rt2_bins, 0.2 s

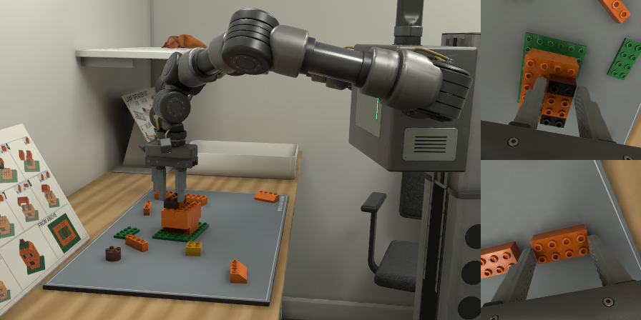R 628 -235 823, 0 0 -100, 88 -48 0, 61. L 600 68 884, 0 0 -100, 95 -32 0, 34. Base. Camera 533 1391 1242, -7 -98 -20, -100 6 2

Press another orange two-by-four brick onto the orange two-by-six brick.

0 128 128 127 128 128 128 203 128 128 128 128 128 128 176 128 128 128
